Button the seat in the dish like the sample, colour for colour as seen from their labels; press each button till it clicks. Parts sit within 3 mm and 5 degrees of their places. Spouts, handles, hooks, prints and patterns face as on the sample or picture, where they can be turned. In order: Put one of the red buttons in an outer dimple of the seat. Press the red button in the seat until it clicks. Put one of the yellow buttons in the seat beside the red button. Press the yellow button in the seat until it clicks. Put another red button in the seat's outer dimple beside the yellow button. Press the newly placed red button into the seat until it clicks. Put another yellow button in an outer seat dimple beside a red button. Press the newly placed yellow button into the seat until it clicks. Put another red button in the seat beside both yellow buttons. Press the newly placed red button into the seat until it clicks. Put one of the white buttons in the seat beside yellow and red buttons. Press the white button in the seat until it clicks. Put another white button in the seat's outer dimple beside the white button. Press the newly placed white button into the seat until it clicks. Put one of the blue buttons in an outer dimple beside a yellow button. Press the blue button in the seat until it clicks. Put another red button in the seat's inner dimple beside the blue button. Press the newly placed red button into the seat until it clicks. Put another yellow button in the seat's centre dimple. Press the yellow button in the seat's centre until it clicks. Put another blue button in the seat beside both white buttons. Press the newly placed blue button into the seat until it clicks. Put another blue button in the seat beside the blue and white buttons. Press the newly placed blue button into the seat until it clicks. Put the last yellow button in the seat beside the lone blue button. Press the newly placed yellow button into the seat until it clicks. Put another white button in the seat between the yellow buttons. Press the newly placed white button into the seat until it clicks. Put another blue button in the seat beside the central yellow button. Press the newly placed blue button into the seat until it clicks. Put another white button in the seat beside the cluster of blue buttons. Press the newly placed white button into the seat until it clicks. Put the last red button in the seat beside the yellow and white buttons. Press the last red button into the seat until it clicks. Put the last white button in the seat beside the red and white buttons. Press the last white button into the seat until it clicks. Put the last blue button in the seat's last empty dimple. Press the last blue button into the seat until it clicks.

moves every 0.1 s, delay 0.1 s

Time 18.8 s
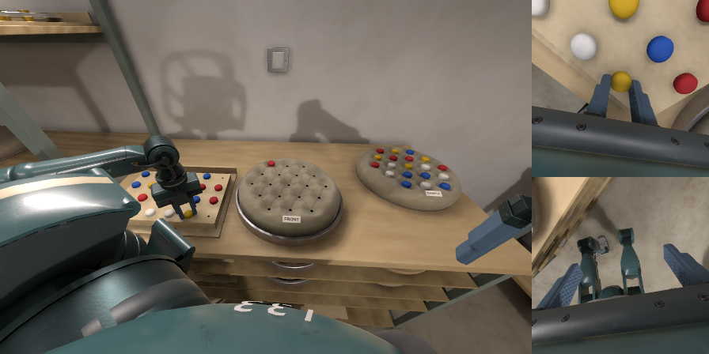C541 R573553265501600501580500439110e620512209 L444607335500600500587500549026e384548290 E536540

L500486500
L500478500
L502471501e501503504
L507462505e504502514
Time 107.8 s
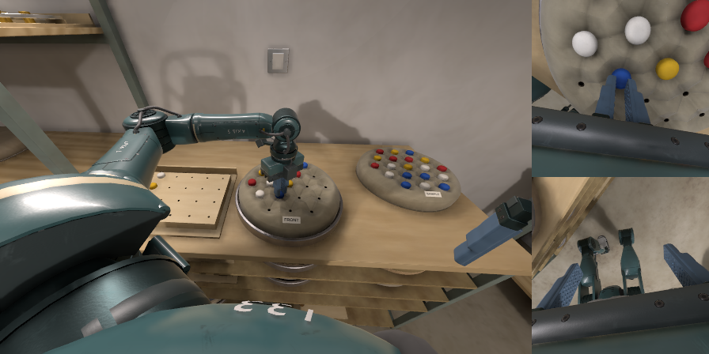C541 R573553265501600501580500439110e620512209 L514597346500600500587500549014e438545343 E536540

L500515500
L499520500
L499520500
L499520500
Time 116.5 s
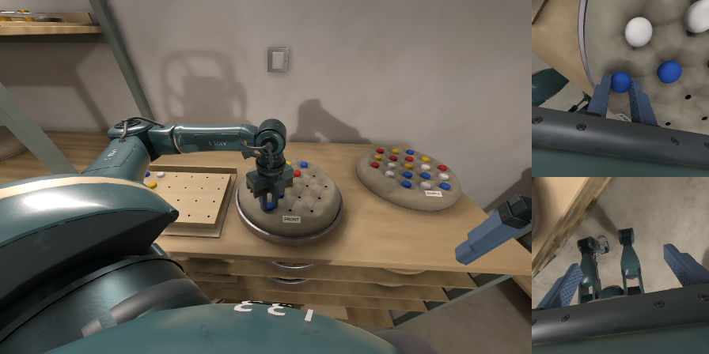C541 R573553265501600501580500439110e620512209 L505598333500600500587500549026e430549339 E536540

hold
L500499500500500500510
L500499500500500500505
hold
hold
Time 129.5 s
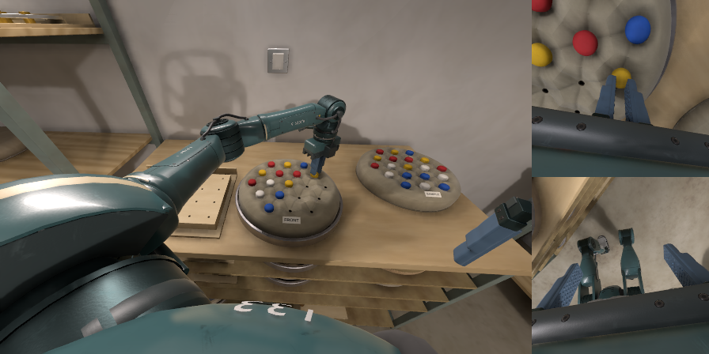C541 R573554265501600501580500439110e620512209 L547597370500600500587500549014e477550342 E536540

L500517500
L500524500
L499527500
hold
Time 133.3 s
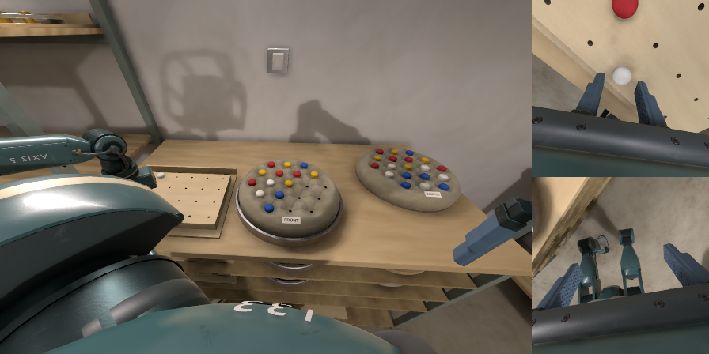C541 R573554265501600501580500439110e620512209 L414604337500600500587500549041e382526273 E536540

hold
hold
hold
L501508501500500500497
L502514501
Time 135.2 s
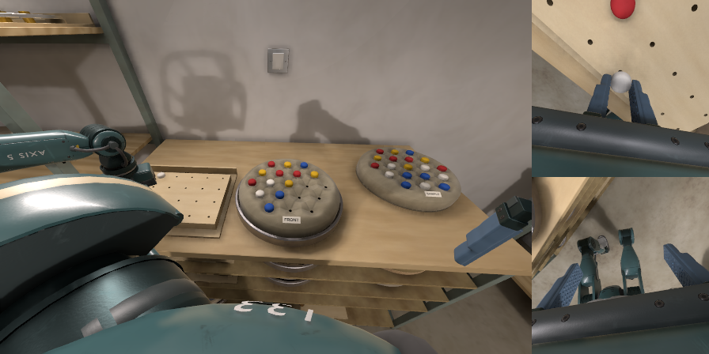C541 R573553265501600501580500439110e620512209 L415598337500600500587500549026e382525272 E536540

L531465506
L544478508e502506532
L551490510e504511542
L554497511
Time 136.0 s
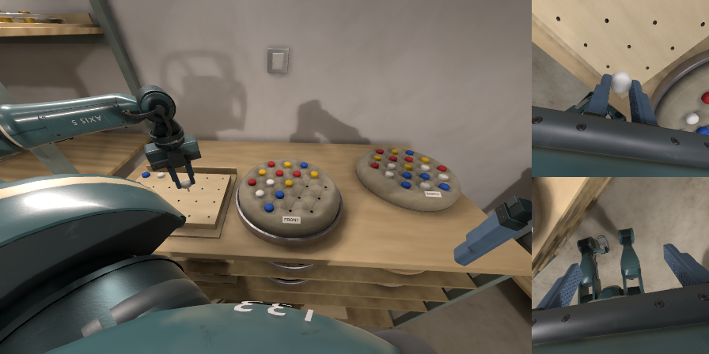C541 R573553265501600501580500439110e620512209 L453584344499600500587501549026e391533306 E536540

L554500510
L554500511
L553501510
L554501510e547519539
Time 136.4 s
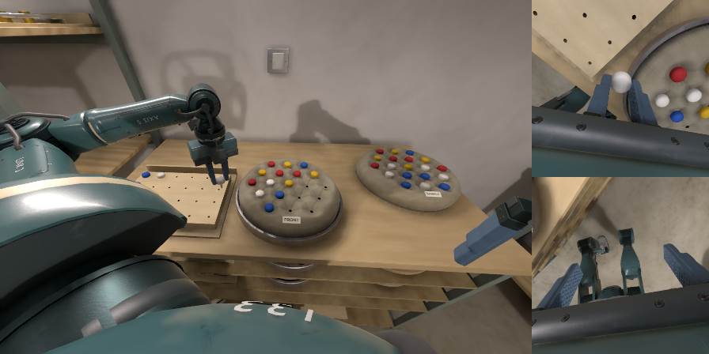C541 R573553265501600501580500439110e620512209 L475584348500600500587500549026e408544327 E536540

L554500510
L554500510
L553501510e551506524
L553500510e551498520
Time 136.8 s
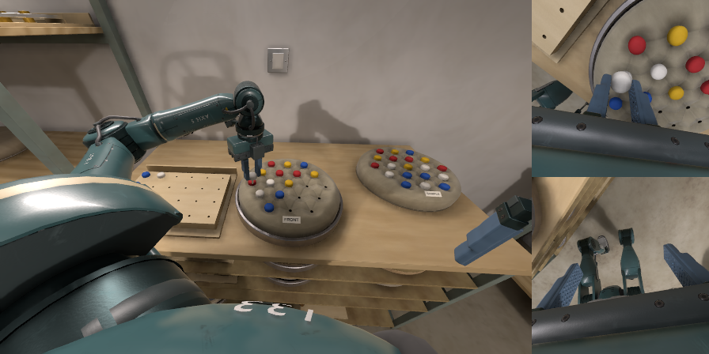C541 R573553265501600501580500439110e620512209 L498584351500600500587501549026e430549339 E536540

L554500510e549493516
L554500510e549492512
L553500510e550494508
L552501510e549496504
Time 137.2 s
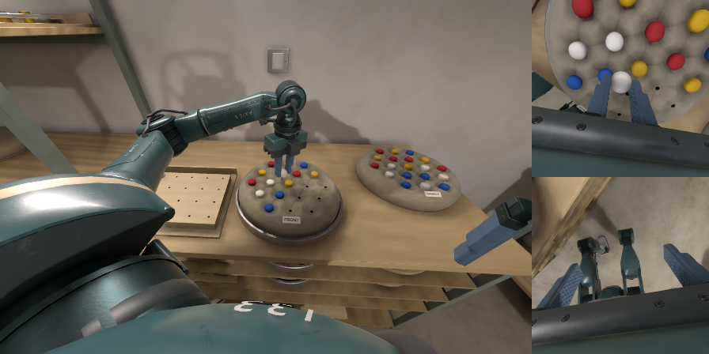C541 R573554265501600501580500439110e620512209 L521584355499600500587501549026e452547345 E536540

L543505508
L530507506
L515506504
hold
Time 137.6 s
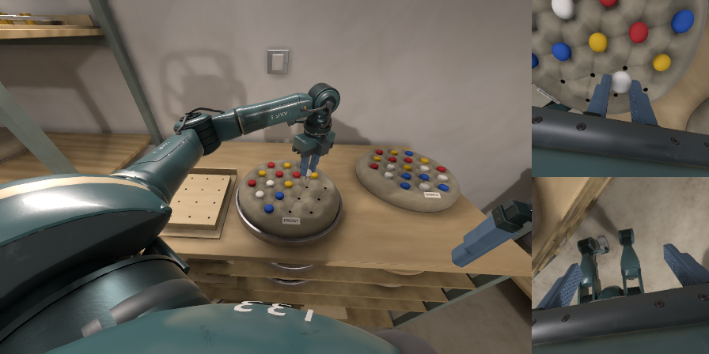C541 R573554265501600501580500439110e620512209 L537587358500600500587500549026e465547344 E536540

hold
L500500500
L500501500
L500507499
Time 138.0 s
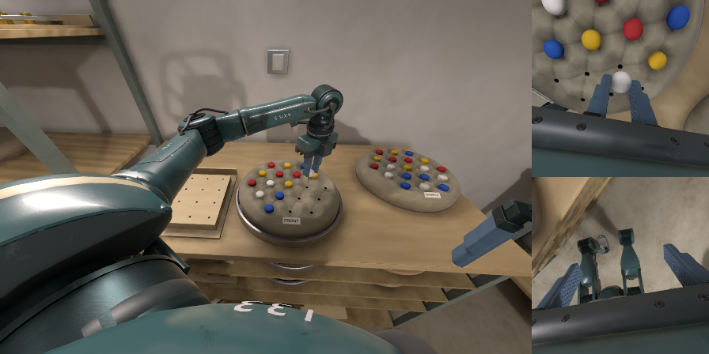C541 R573554265501600501580500439110e620512209 L538587358500600500587500549026e465547344 E536540

L499514498
L500518498
L500517499
L500515500
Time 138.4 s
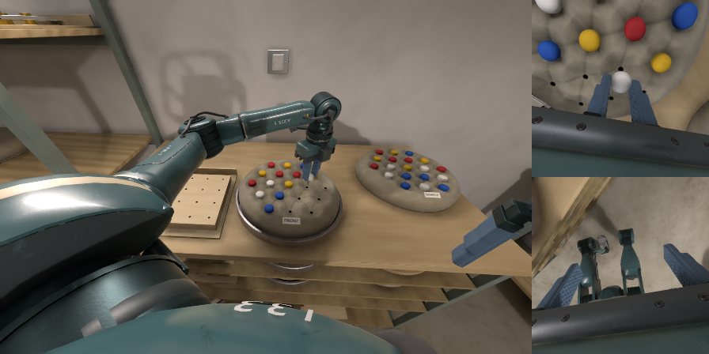C541 R573554265501600501580500439110e620512209 L538593358500600500587500549026e465550344 E536540

L500513500
L499512500
L500510500
L500506500
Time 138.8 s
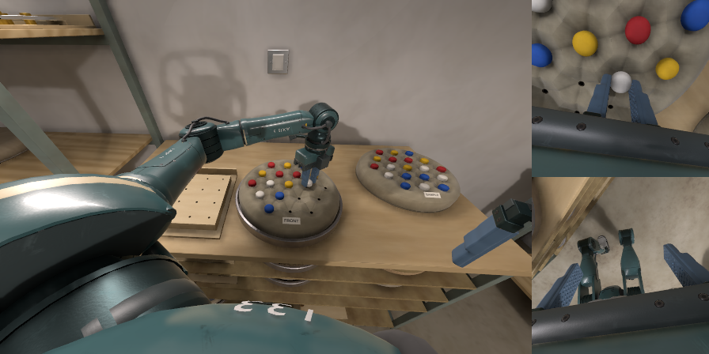C541 R573554265501600501580500439110e620512209 L538599358500600500587500549026e464553344 E536540

hold
hold
hold
L500500500500500500510
L500500500500500500505
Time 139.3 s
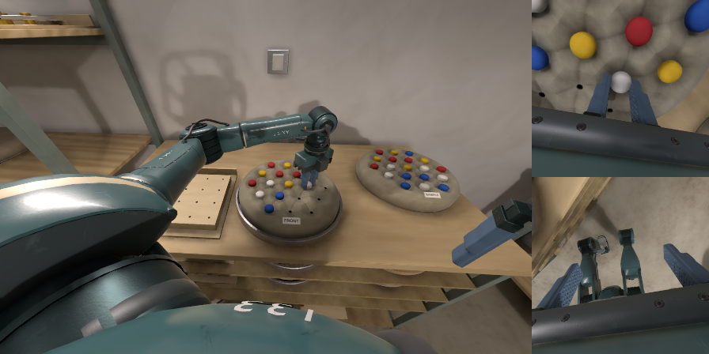C541 R573554265501600501580500439110e620512209 L538600358500600500587500549026e464553344 E536540

hold
hold
L500498500
L500494500
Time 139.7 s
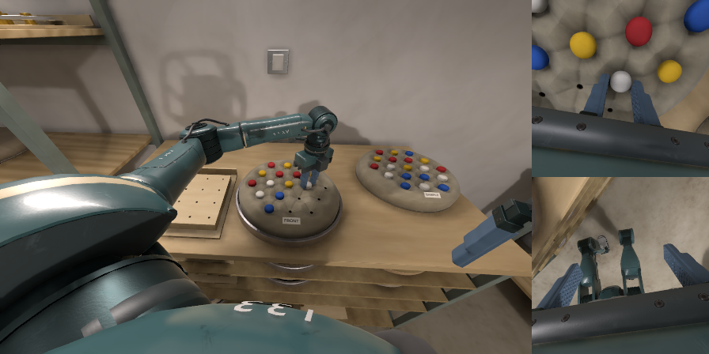C541 R573554265501600501580500439110e620512209 L538599358500600500587500549031e464553344 E536540

L500493500
hold
L500498500
L501499500500500500483
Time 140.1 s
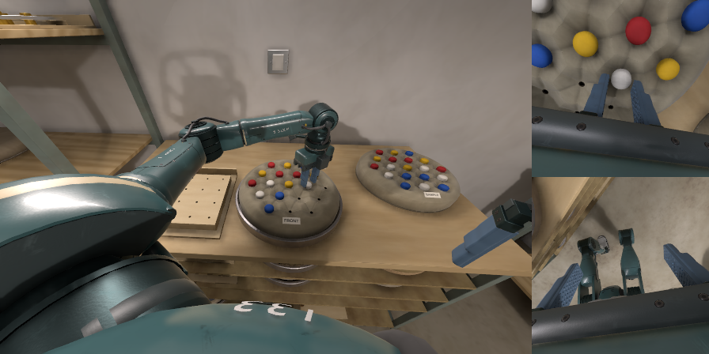C541 R573554265501600501580500439110e620512209 L538598357500600500587500549031e464552344 E536540

hold
hold
hold
L500501500
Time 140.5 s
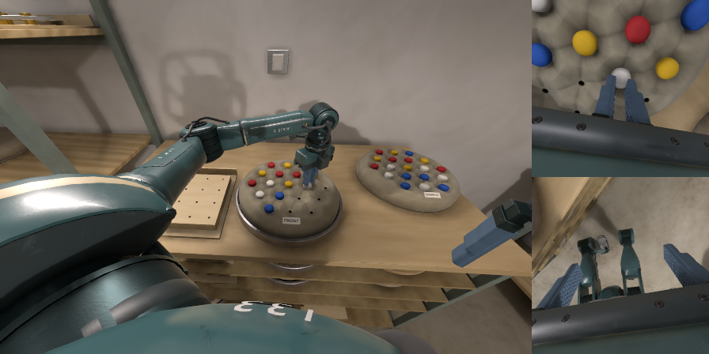C541 R573554265501600501580500439110e620512209 L538597357500600500587500549014e464552344 E536540

L500506500
L499513500
L499517500
L499522500
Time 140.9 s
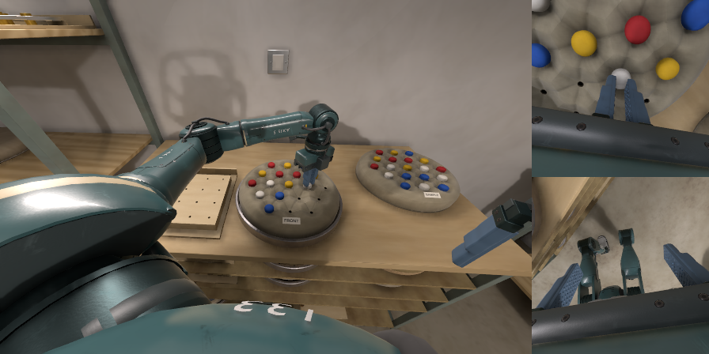C541 R573554266501600501580500439110e621512209 L538598358501600500587499549014e464552344 E536540

L499523500
L499523500
hold
hold
L499509500
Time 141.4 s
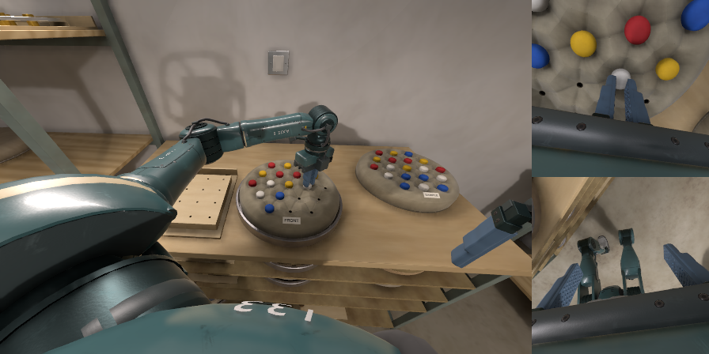C541 R574554266501600501580500439110e621513210 L539599358501600501587498549013e465553345 E536540

L496496500498500501528
L483488501
L467483502
L454488502
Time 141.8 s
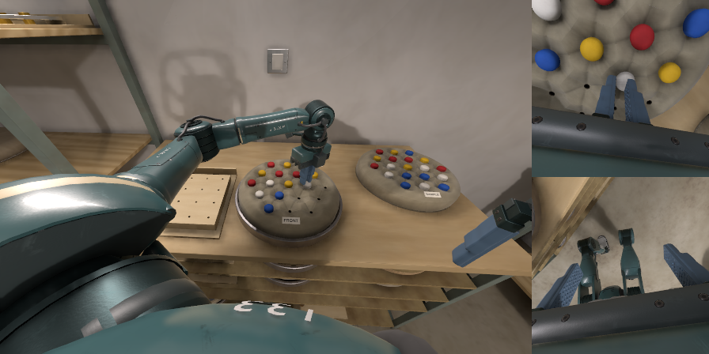C541 R573554265501600501580500439110e620512209 L531594358500600500587500549014e458551345 E536540

L447496503
L444501503
L444501503
L445501503
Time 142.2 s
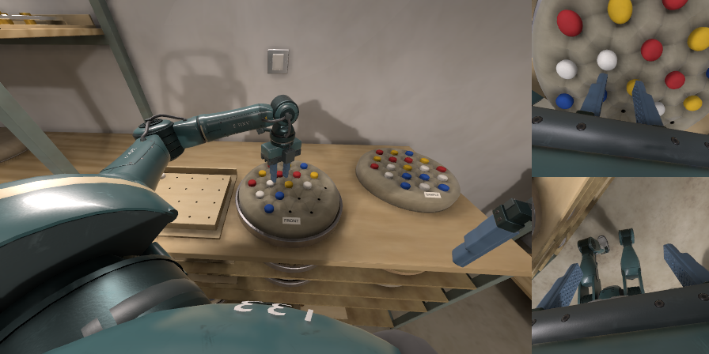C541 R573554265501600501580500439110e621512209 L508594360500600500587500549041e436550341 E536540

L444500503
L444501503
L445500503
L445500503
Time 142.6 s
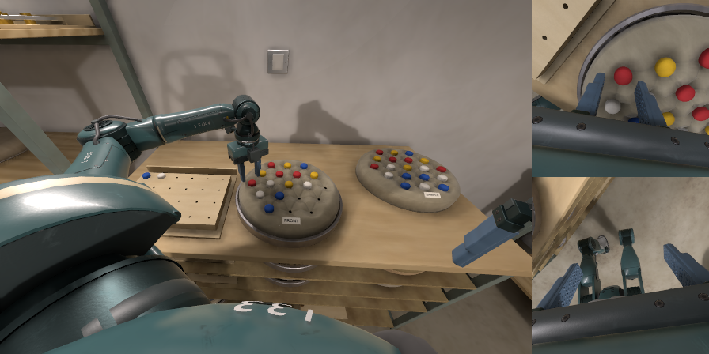C541 R573554265501600501580500439110e621512209 L484594361500600500587500549041e415546332 E536540

L445500503
L445501503
L445501503
L444501504e472489468
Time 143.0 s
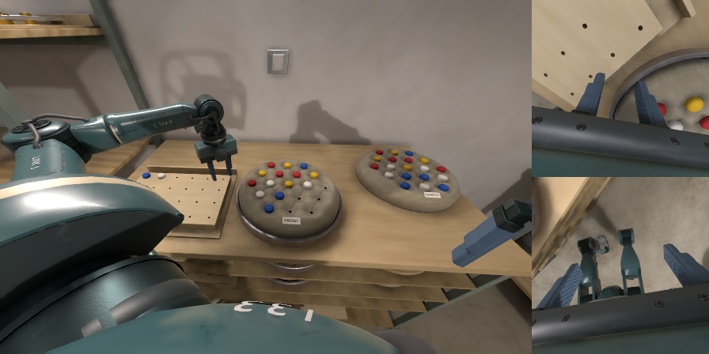C541 R573554265501600501580500439110e621512209 L461594363500600500587500549041e400541319 E536540

L444501503e475491468
L445500503
L444500503
L445501503
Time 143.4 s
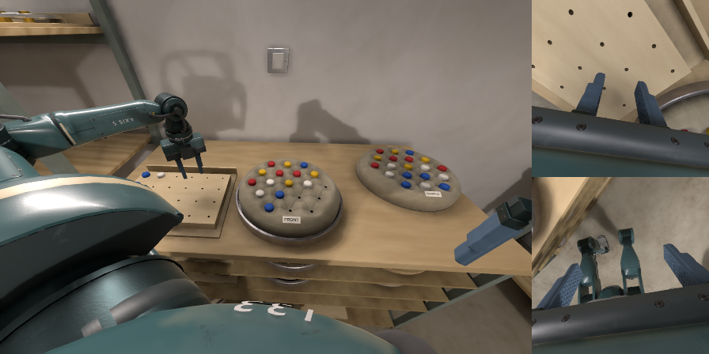C541 R573553265501600501580500439110e620512209 L437593365500600500587500549041e391535306 E536540

L445501503
L444500503
L445500503e493497483
L444501503
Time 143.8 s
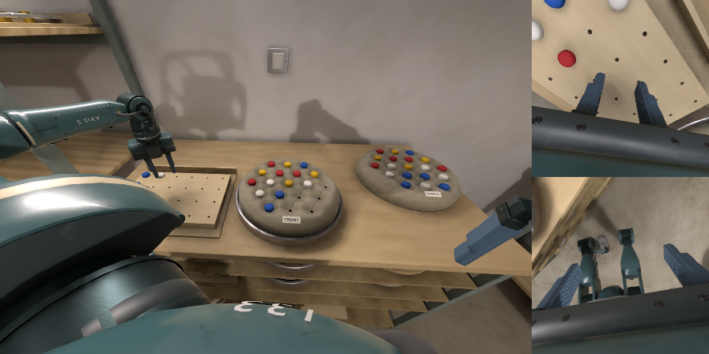C541 R573553265501600501580500439110e620512209 L414593367500600499587500549041e386532297 E536540

L445503503
L447509502
L452515502
L467522502
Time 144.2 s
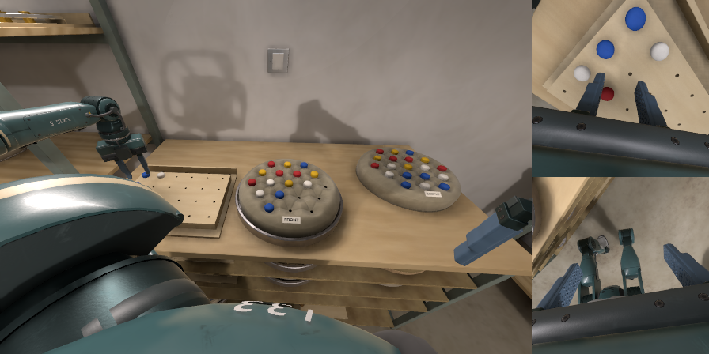C541 R573553265501600501580500439110e620512209 L391597368500600499587500549041e385531294 E536540

L485525502
L496517501
hold
hold
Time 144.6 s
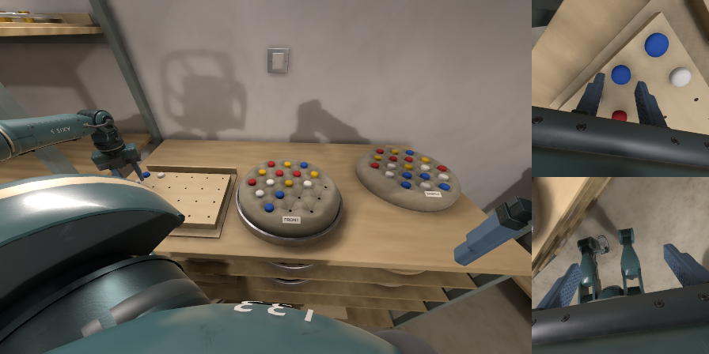C541 R573553265501600501580500439110e620512209 L387604369500600500587500549041e386532296 E536540

hold
L500507501500500500497
L499514501
L499513501
L500507500501500500461
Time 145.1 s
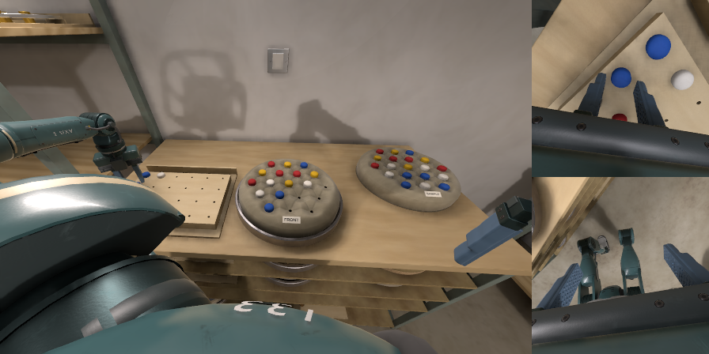C541 R573553265501600501580500439110e620512209 L387608369500600499587500549038e386532297 E536540

hold
L500500500500500500500
hold
hold
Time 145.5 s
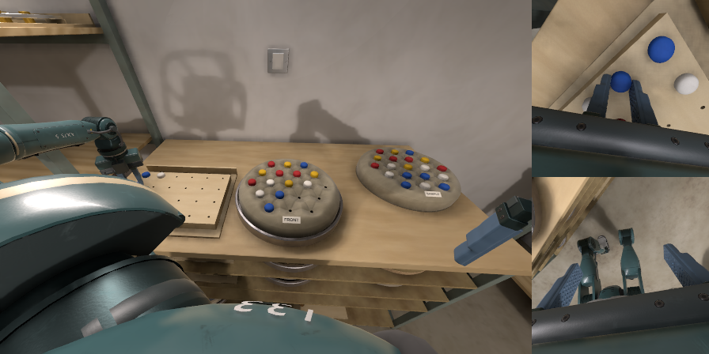C541 R573553265501600501580500439110e620512209 L387609369500600500587500549026e386532297 E536540

L501499500
L501498500
L500493500e499502498
L500487500e498503495
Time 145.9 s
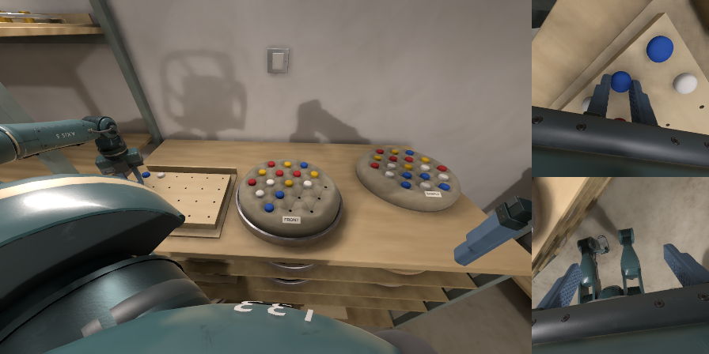C541 R573553265501600501580500439110e620512209 L387608369500600500587500549026e386532297 E536540

L500478500
L501470499
L508461498
L517456498
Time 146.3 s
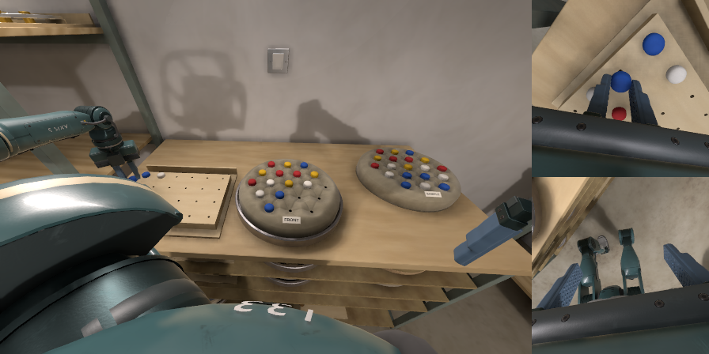C541 R573553265501600501580500439110e620512209 L387598369500600500587500549026e385532294 E536540

L533465496
L546479493
L554491492e501502504
L557498492e502506508
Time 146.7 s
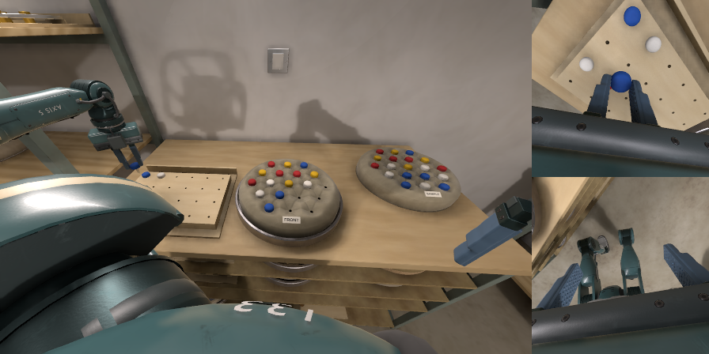C541 R573553265501600500580500439110e620512209 L402584366499600500587501549026e385530293 E536540

L558501492
L557501492
L557500492
L557500492
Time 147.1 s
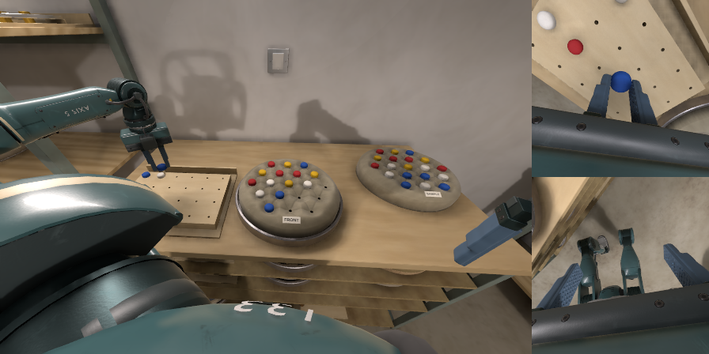C541 R573553265501600501580500439110e620512209 L427584362499600500587500549026e388533300 E536540

L557501491
L557501491
L557500492
L557500492
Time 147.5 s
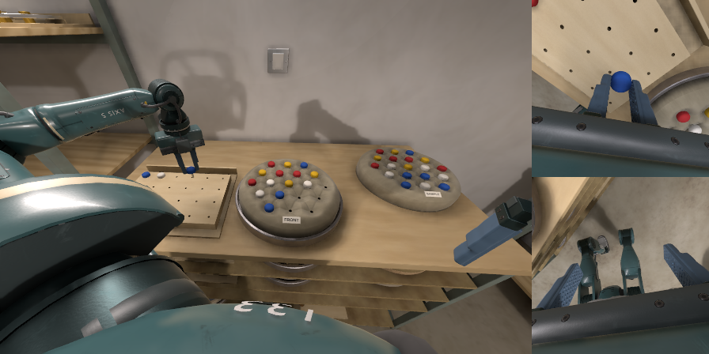C541 R573553265501600501580500439110e620512209 L451584358500600500587500549026e394537312 E536540

L558500492
L557500492
L556500492
L557500491e543512534
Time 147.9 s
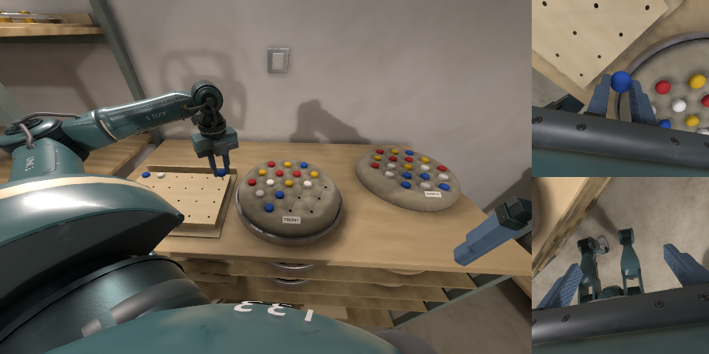C541 R573553265501600501580500439110e620512209 L475584354500600500587500549026e409544328 E536540

L557501492e546508531
L556500492
L556500491
L557501491
